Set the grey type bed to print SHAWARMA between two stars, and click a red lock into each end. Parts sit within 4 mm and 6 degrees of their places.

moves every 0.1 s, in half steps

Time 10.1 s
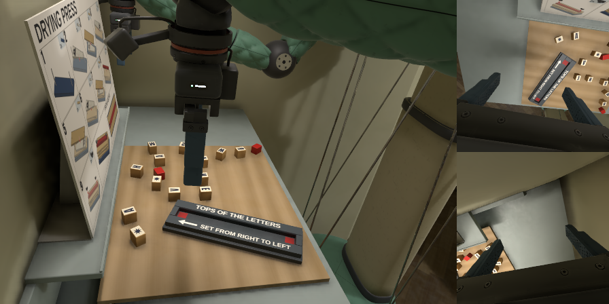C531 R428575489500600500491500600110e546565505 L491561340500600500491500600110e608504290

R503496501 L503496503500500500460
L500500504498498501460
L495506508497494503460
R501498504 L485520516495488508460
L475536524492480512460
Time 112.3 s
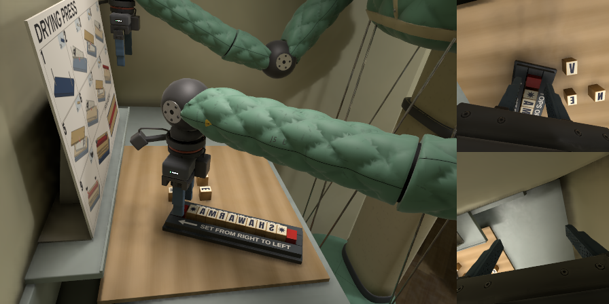C531 R428575489500600500491500600110e546565505 L486611374500600499522501597041e598544316

L499444485500500500540
L498436477500500500540
L494428468500498500540
L492424462500500500539
L490420457500500500500
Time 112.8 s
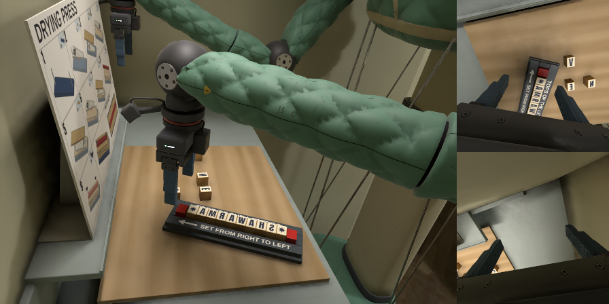C531 R429575489500600500491500600110e546565505 L485594367500600499522501598091e598536310

L492422460e487462477
L496434465
L497448474
L498468484
L499480492
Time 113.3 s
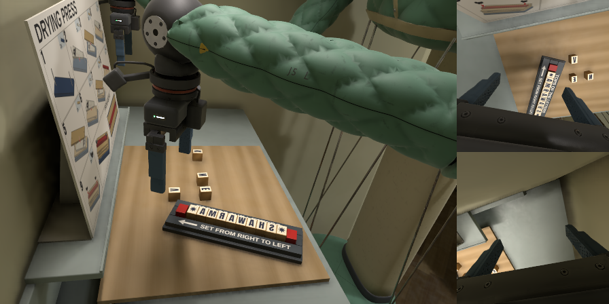C531 R429575489500600500491500600110e546565505 L483579358500600500522500598110e597528305

L501490497
hold
hold
hold
hold
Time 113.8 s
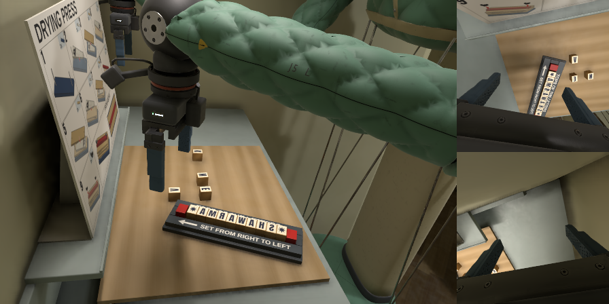C531 R429575489500600500491500600110e546565505 L482578357500600500522500598110e597527304

hold
hold
hold
hold
hold
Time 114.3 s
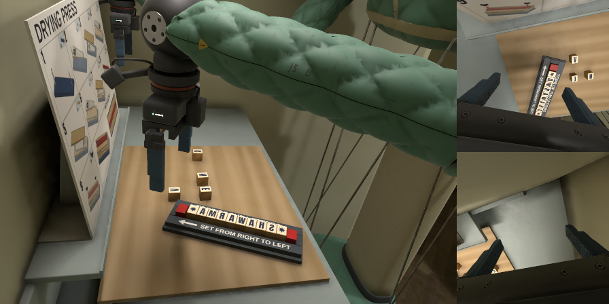C531 R429575489500600500491500600110e546565505 L482578357500600500522500598110e597527304

done
